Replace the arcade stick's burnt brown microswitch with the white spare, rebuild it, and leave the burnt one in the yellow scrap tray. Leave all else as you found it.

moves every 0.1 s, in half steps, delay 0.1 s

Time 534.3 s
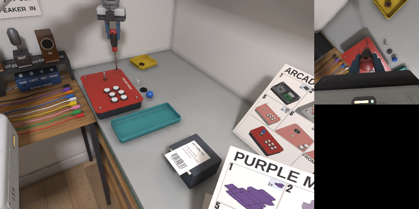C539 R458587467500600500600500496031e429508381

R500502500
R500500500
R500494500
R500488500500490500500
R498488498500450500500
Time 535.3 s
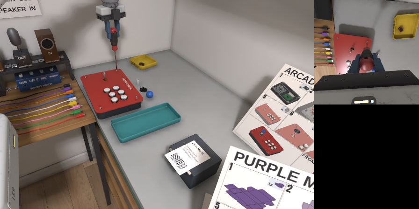C539 R457586467500600500568500574031e429506380

R500500498500384500500
R500498498500384500500
R502498498500384498500
R502498498500384498500
R502498498500384500500
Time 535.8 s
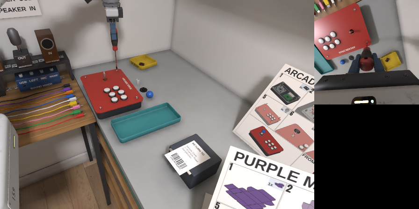C539 R458586466500600500466500594031e429506380

R502498498500384500500
R502500500500384498500
R500500502500384498500
R500500502500384498500
R502498500500384498500
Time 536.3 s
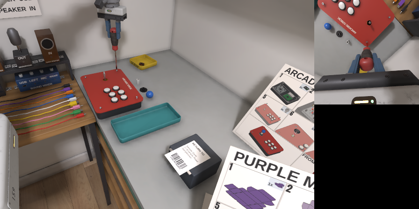C539 R458586466500600500401500514031e430506380

R500498500500384498500
R500498502500384498500
R500500504500384500500
R500500502498384500500
R500500500500384498500
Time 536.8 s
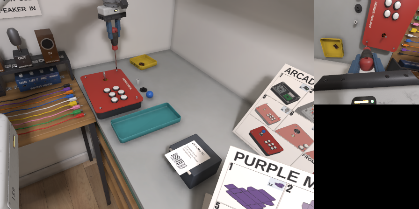C539 R458586467500600500441500419031e430507380

R498500502500392498500
R498504500500432500500
R500512500500484500500
R502510500500544500500
R500504498500592500500
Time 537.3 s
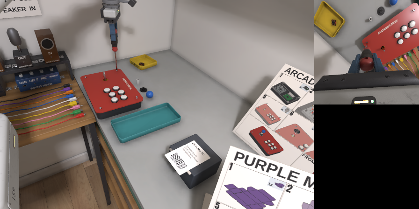C539 R458587467500600500493500400031e430508381

R500502498500612500500
R500502498500616502500
R500502498502616502500
R500502498502616500500
R498502498500616500500
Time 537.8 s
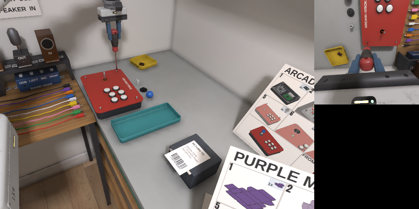C539 R459587467500600500416500446031e430507380

R500502500500616502500
R500502498500616502500
R498502498500616500500
R498502500500616500500
R498502500500616500500
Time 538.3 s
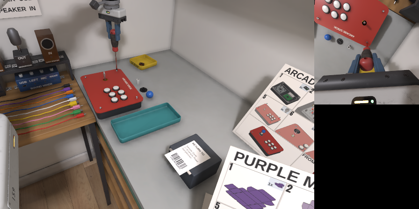C539 R458587466500600500419500558031e430507380

R498502500500616500500
R498502500500616500500
R498502500500616500500
R500502502500616502500
R500502502500616502500
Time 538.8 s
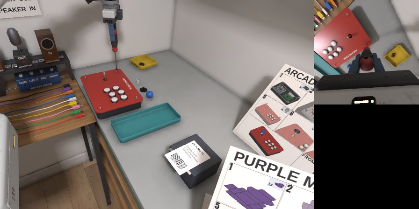C539 R458587466500600500513500599031e429507380

R500502502500616500500
R498502502500616500500
R500502502500616500500
R502502502500616500500
R502502500500608500500
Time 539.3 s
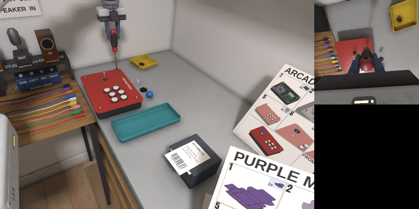C539 R457587467500600500594500535031e429507381

R500502500500568500500
R500502500500526500500
hold
hold
R500494500
R500488500500490500500
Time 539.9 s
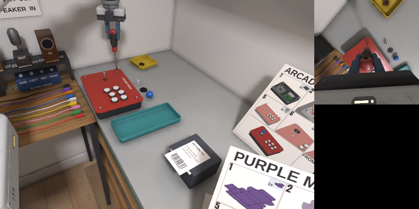C539 R458587467500600500600500493031e429508381

R500488498500450500500
R498494498500408500500
R500498498500388500500
R500498498500384500500
R500498496500384500500
